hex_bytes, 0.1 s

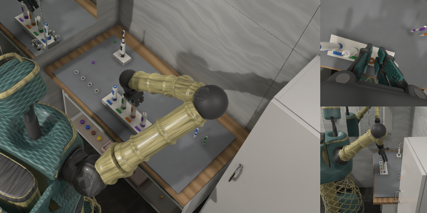R 80 1518 1056, 21 95 22, 72 0 -70, 16. Base. Camera 1688, 10 82 56, 99 -13 0

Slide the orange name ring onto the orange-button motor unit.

800800800800800800ACC800800800
